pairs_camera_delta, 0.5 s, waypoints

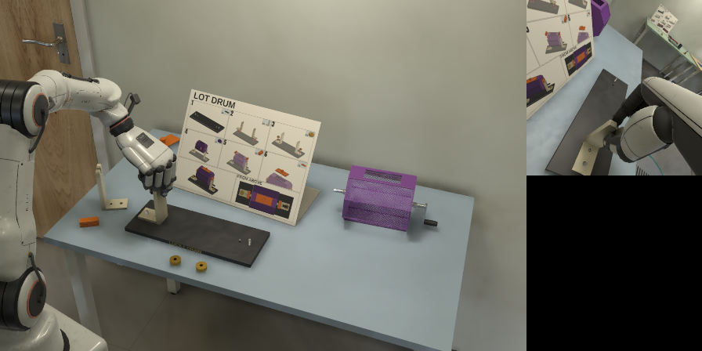R -282 38 1658, -2 80 59, 90 28 -35, 1, tips 20 50 176, 23 80 178, 9 64 89, -14 60 80, -31 60 72. Base. Camera 1116, 1 -82 -58

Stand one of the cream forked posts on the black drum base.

position x=+1 y=+0 z=-1 grip=+14 thumb thumb_x=+1 thumb_y=-11 thumb_z=+0 index index_x=-1 index_y=+12 index_z=+0 middle middle_x=+0 middle_y=-1 middle_z=+6 ring ring_x=+0 ring_y=-2 ring_z=+6 little little_x=+0 little_y=-2 little_z=+4 | base forward=+0 left=+0 turn_left=+0.0
